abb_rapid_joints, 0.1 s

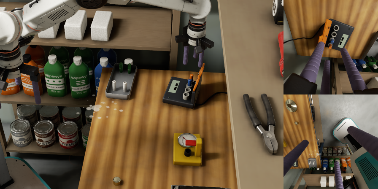R joints 128 19 90 100 88 118 -137, 432 49 355, 0 0 -100, 0 -100 0, 116. L joints 135 24 -53 67 49 -82 -67, 507 744 181, 0 0 -100, -46 -89 -1, 51. Torso joints 722. Camera 1459 -375 1302, -56 50 -67, 66 75 1
T_ROB_R: MoveAbsJ [127.6,19.4,90.4,100.3,87.5,118.0,-136.8], vmax, fine, tool0;
T_ROB_R: g_MoveTo 116.0;
T_ROB_L: MoveAbsJ [134.5,23.7,-53.3,67.0,49.0,-81.7,-67.0], vmax, fine, tool0;
T_ROB_L: g_MoveTo 51.4;
Set_torso [722.1];

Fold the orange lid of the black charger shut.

T_ROB_R: MoveAbsJ [127.6,19.4,90.4,100.2,87.5,118.0,-136.9], vmax, fine, tool0;
T_ROB_L: MoveAbsJ [132.6,24.7,-50.5,63.0,48.4,-83.1,-72.0], vmax, fine, tool0;
T_ROB_L: g_MoveTo 59.5;
